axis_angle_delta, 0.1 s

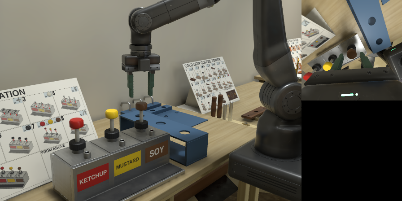R 401 294 244, 0 0 -100, -47 -88 0, 52. Base. Camera -300 997 503, 66 -70 -28, -73 -69 1

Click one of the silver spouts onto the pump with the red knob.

position: 3.1 -2.6 0.9; rotation: -0.02 0.00 1.00 2.3
